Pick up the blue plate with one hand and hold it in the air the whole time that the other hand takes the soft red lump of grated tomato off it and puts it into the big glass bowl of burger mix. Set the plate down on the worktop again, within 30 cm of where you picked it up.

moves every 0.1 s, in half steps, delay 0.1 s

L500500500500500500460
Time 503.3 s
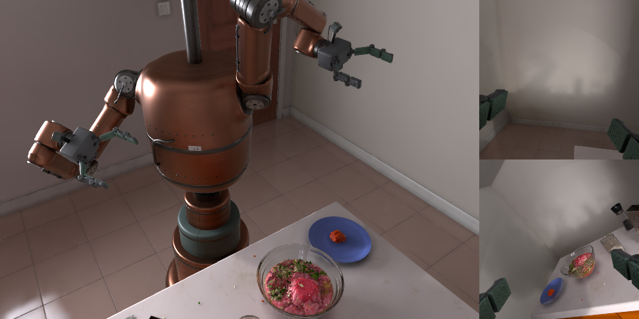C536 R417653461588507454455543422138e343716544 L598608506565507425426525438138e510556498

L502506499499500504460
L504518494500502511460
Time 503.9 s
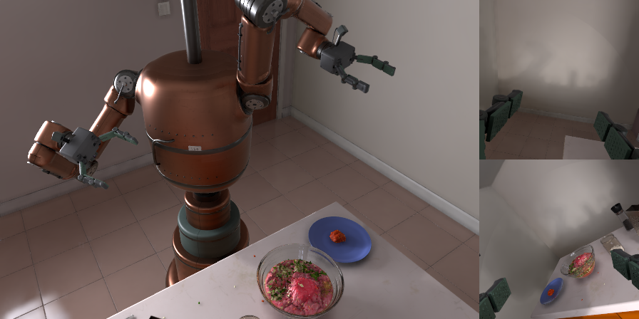C536 R417653461588507454455543422138e343716544 L599614504561516422421513440102e513556498

L516574480501510546460
L515578482499510547460
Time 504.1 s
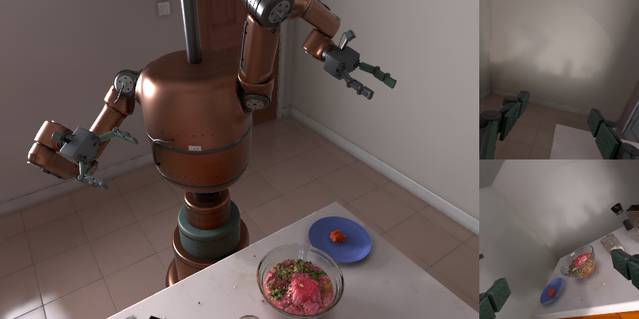C536 R417653461588507454455543422138e343716544 L601620502556524420418503443084e518556498

L510582486499510547460
L509586488499510547460
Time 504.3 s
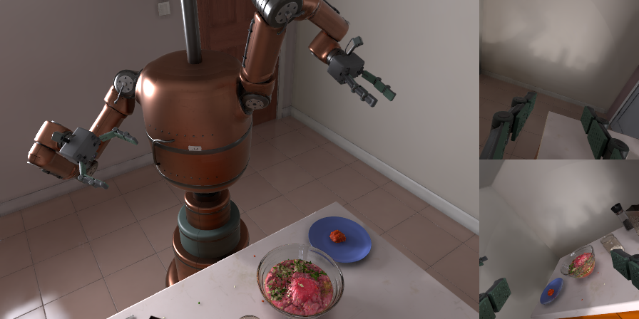C536 R417653461588507454455543422138e343716544 L602627501550531419417491446066e523556499

L506588492501510546463
L504592494499510547500
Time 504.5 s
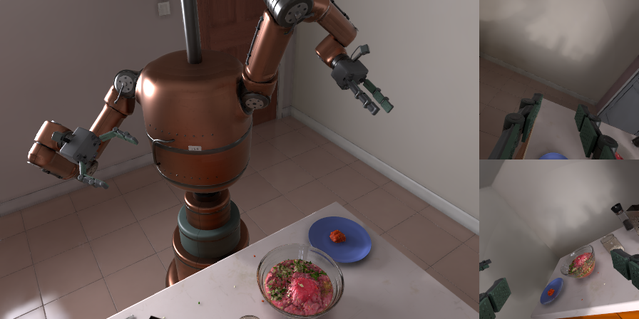C536 R417653461588507454455543422138e343716544 L603634500542537417417479448048e530557500

L501596497499510547500
L500600500500510549500
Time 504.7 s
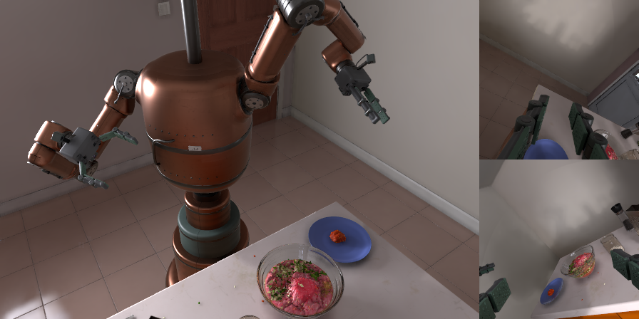C536 R417653461588507454455543422138e343716544 L603642499534542416419467451030e538558502

L497604503502510548500
L493608505501510546500e611564497
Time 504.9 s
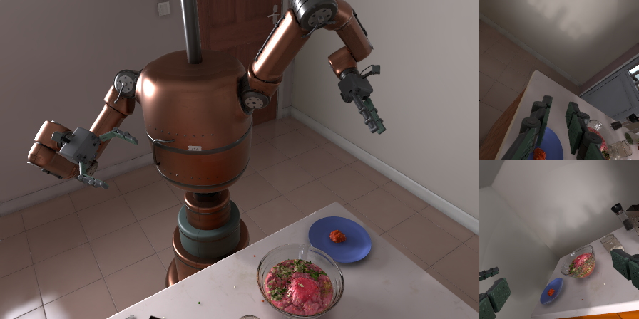C536 R417653461588507454455543422138e343716544 L603651499525546415423456454024e547560504

L490612508501510546500e618580491
L489614512499508547500e616586500
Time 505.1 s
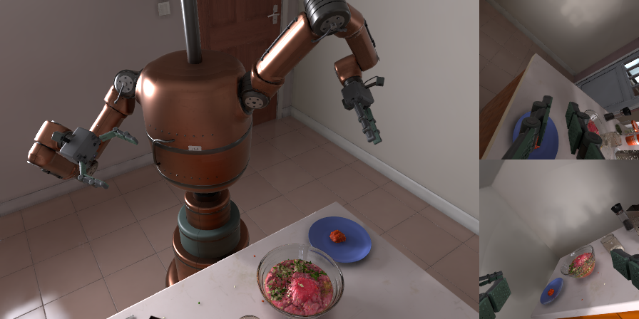C536 R417653461588507454455543422138e343716544 L602661499515549414429445456024e556564505

L488616513499508547500
L486618515499510547500e606594518
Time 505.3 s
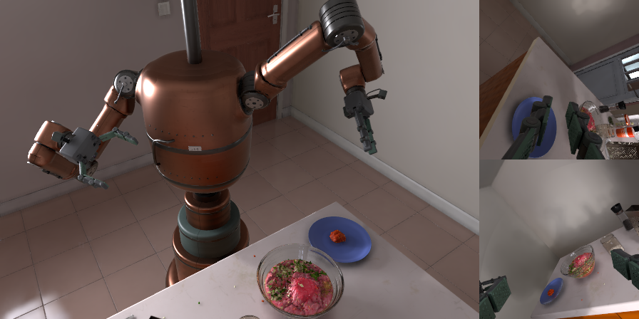C536 R417653461588507454455543422138e343716544 L602671500506551414436436458024e567572505

L486618513501510546500e599604516
L485620512501510546500
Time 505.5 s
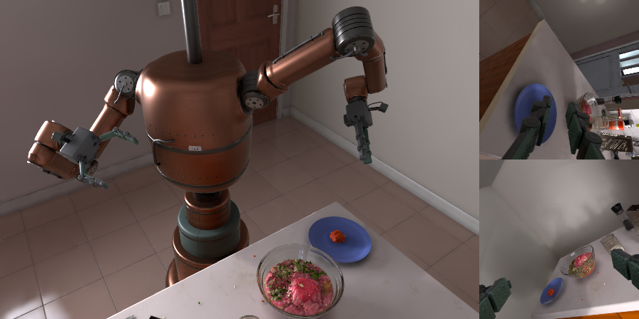C536 R417653461588507454455543422138e343716544 L600681502496550414445427460024e576580507

L486622507501510546500
L482626504501510546500e575612533
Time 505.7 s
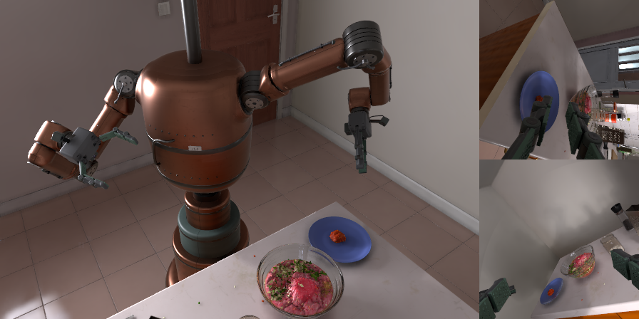C536 R417653461588507454455543422138e343715544 L599691502486549414454420462024e585589508

L482626496501510544500
L480628486500508542500
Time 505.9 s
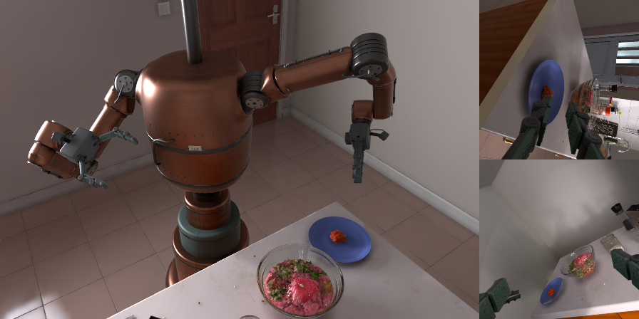C536 R417653461588507454455543422138e343716544 L598702503476546414465414463024e592599512

L483612481500506536500
L486590479502504529500
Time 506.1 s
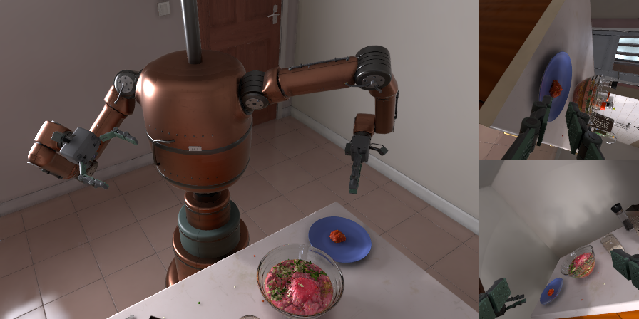C536 R417653461588507454455543422138e343716544 L596713501468542415475410465024e597609515

L491558486501504516500
L495528491503502508500
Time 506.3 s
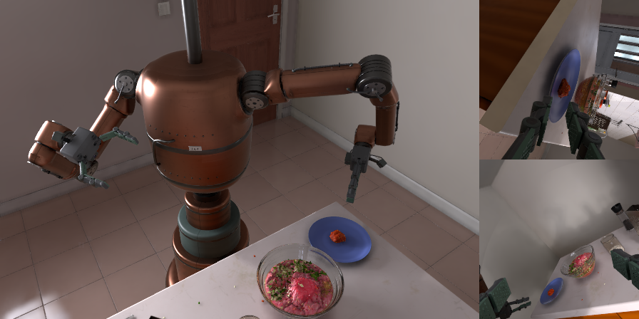C536 R417653461588507454455543422138e343716544 L595721500464539415483408465024e601617519

hold
hold
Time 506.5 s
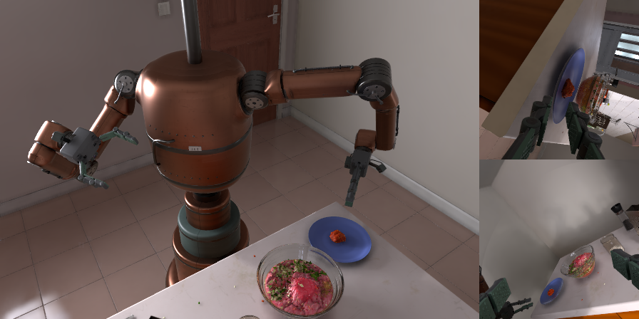C536 R417653461588507454455543422138e343716544 L595723499462539416484408465024e602620520

hold
hold
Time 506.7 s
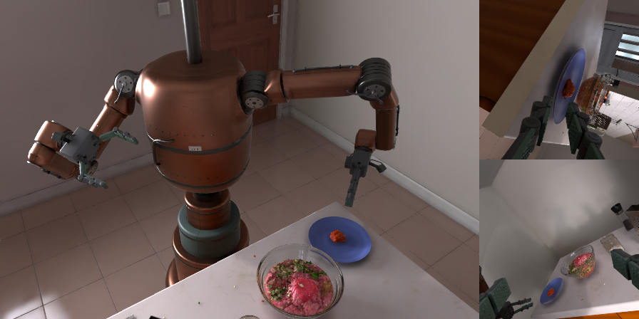C536 R417653461588507454455543422138e343716544 L595723499462539416484408464024e602620520

L492510484
L486520467
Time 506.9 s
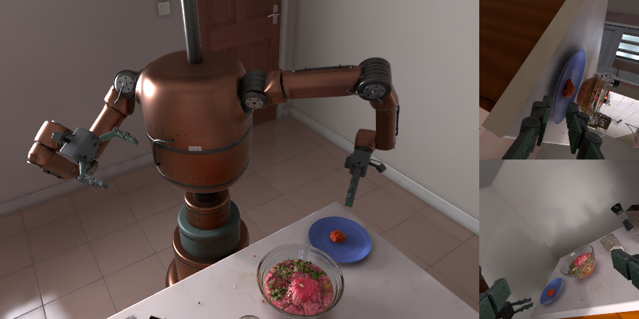C536 R417653461588507454455543422138e343716544 L595723499462539416484408464024e602620519

L478528450
R503500501500500500460 L476530445
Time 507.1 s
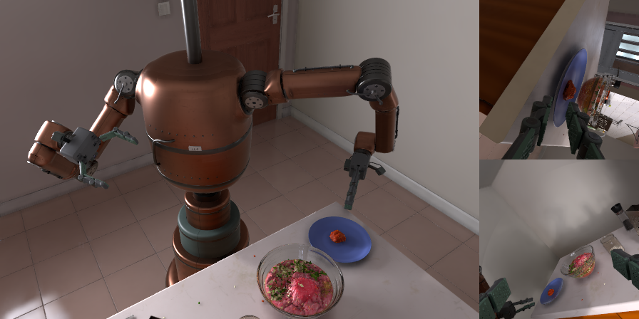C536 R417653461588507454455543422138e343716544 L593725496462539416484408464024e602620519

R522504501499498503460 L479526452
R546508503498496505460 L482516462
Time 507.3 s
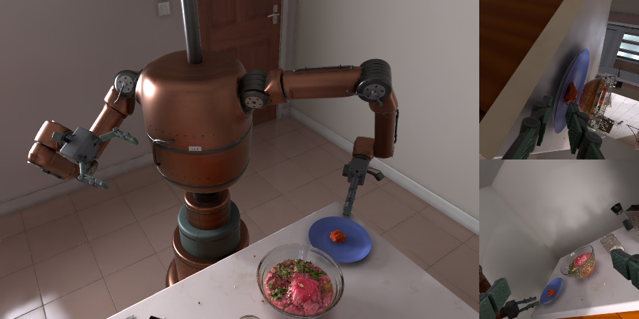C536 R417653461588507454455543422136e343716544 L591728491462539416484408464024e602621519

R580514504497494510460 L488508470
R606520506496490514460 L488504472
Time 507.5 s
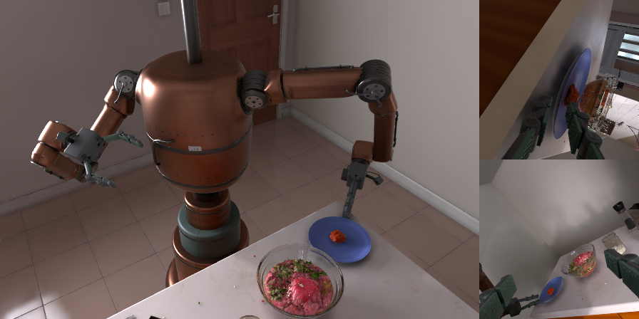C536 R421654461589509455456542421121e343716543 L590729488462539416484408464024e602621519

R623524506495490517460e532490445 L488502472
R631526505494488519460e539486436 L489502474
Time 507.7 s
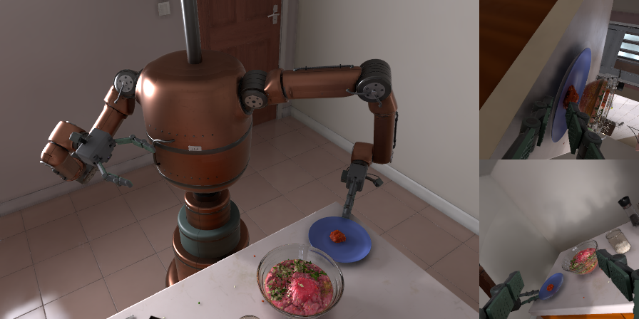C536 R431656461590512457456539419103e345715540 L589729485463539416484408464024e602621519

R635526506494488519467 L492502484
R635526506494488519500 L495500491500500500476
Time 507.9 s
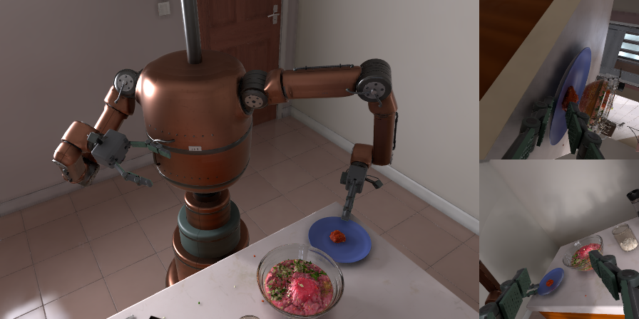C536 R442658462590516460457535417085e348714534 L588730483463539416484408464024e601620518

R638526507494488519500
R635526506494488519500
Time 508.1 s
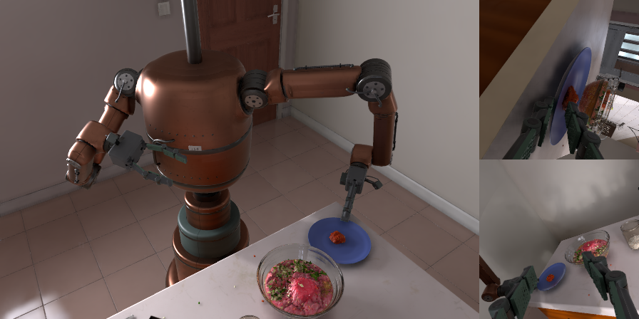C536 R454660462591520463458531415067e352712528 L588730483463539416484408464019e601620518

R635526506495488517500e567474426
R635526506495488517500e577474429
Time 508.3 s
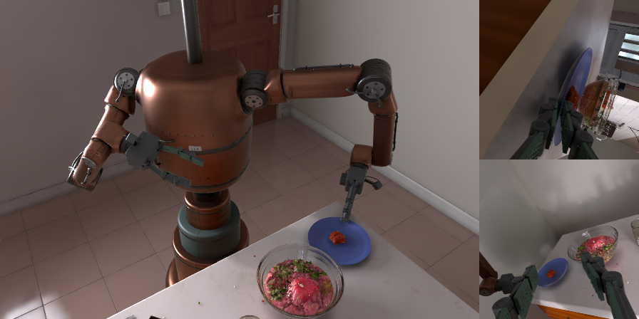C536 R466662463591525466460527413066e357710522 L588730482463539416484408464005e601620518

R636528508494488519500e582472431
R635526506494488519500
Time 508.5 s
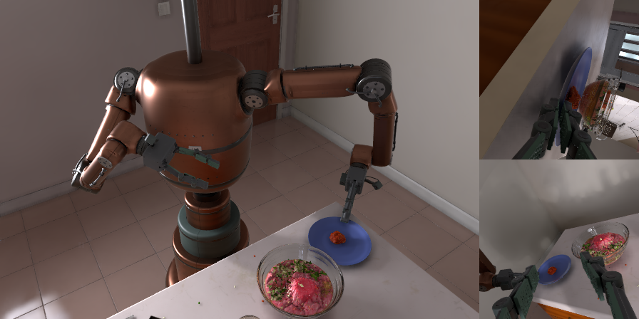C536 R478665463591529469462524411066e363708516 L588730482463540416484408464004e601620518

R636526508494490519500
R636526508494490519500
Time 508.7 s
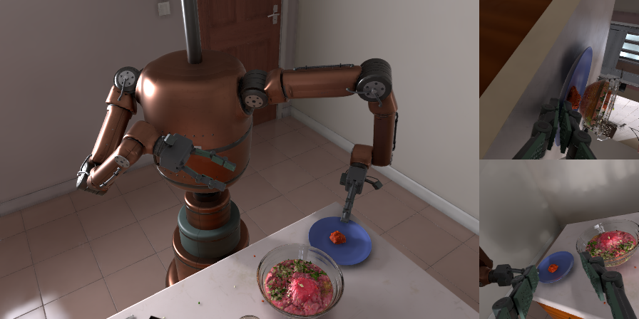C536 R490667464590533471464520409066e370705510 L588730482463540416484408463004e601620518

R636528508494488519500 L498494501
R635528506494488519500 L498492501
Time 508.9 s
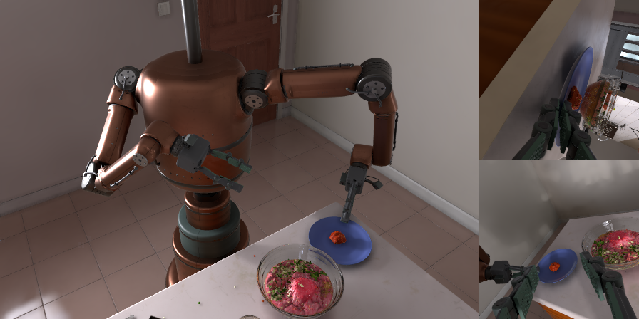C536 R501669464589538473465516408066e378701504 L588730482463541416484409463003e601619518

R635528506493488517500e606456457 L498484501
R634528506493490517500e611456466 L496474501
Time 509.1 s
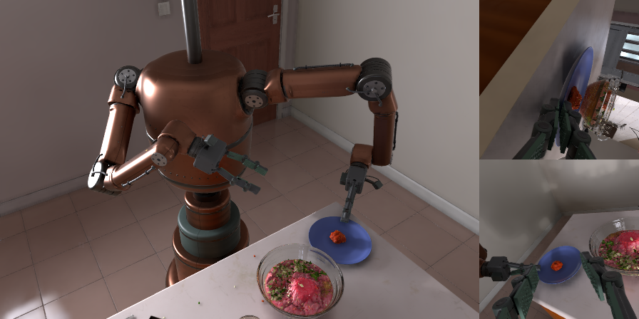C536 R516673465587543477469512406066e390695498 L588729482463540416484409463003e601618518

R633534505495490517500 L492460501e488472485
R629540506496488518500 L485446501496500501500e483464476
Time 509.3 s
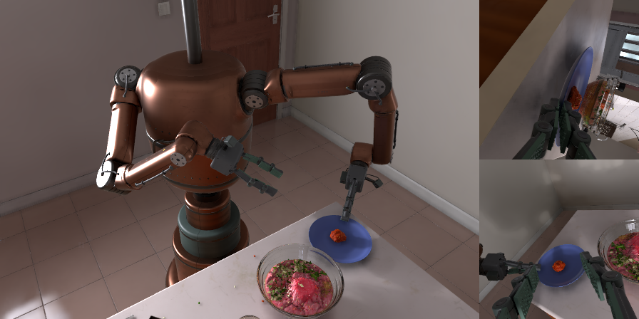C536 R525674465586546478471510405066e395694496 L587727482463541416484409463003e601617517

R618546503495490517500 L475434500
R604550502495490517500 L464428500
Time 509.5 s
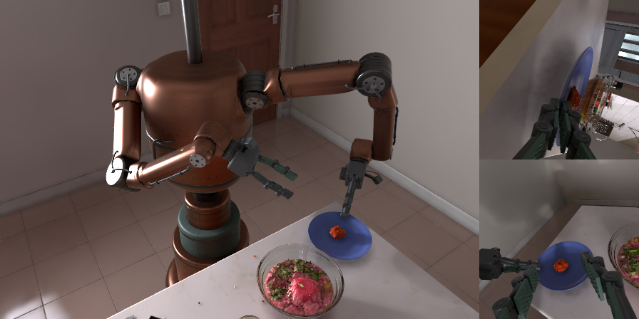C536 R536678465584551481474507404066e405689494 L586723482463541416484409463003e599614516

R589558499495492515500 L456432501
R577564496494492513500e557462495 L455442503
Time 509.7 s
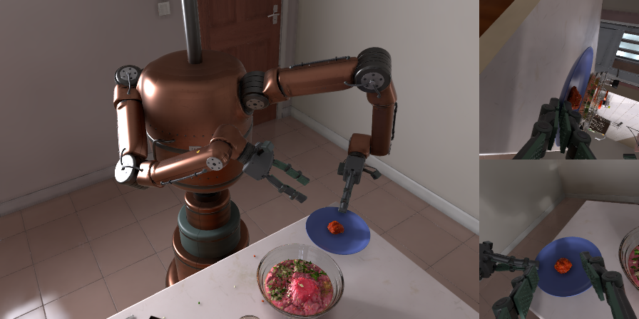C536 R545683465582555483477504403066e413686494 L583717482463540416484409463003e597609513

R560566496495494510500e541468496 L460458501
R540560494496494508500e526472495 L470470500
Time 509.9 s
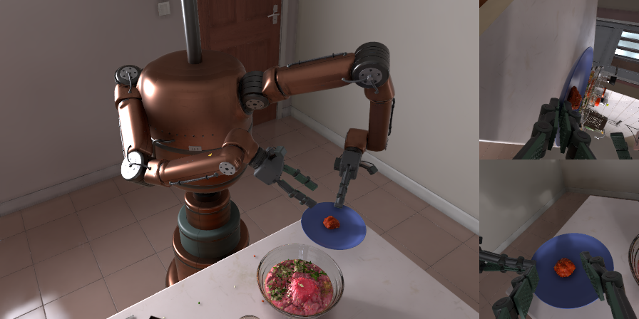C536 R552688465580558484479502402066e419683494 L579712482463541416484409463003e594604510

R522540497e514486497 L481482500498502501500
hold
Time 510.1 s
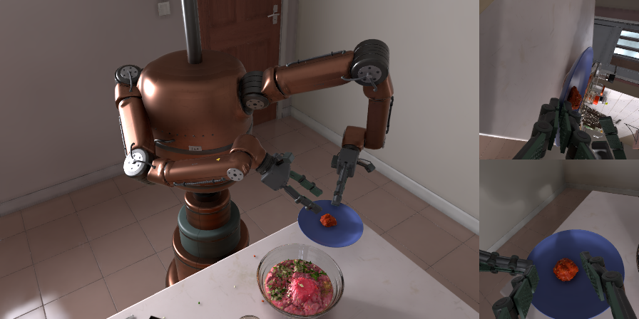C536 R555693465579559485481501402066e422680493 L577710482463540416484408463003e592602509

hold
L498496501496500501500
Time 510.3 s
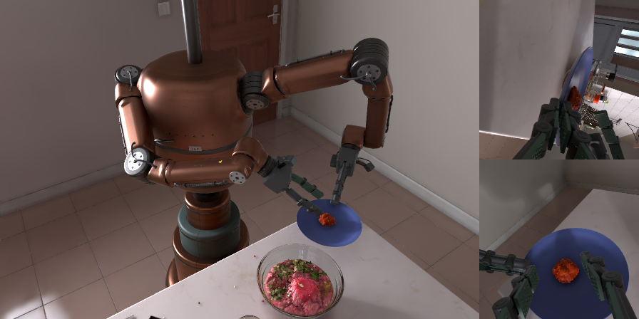C536 R556695465579560485481500402066e422680493 L576710482463541417483409463003e592601509

hold
hold
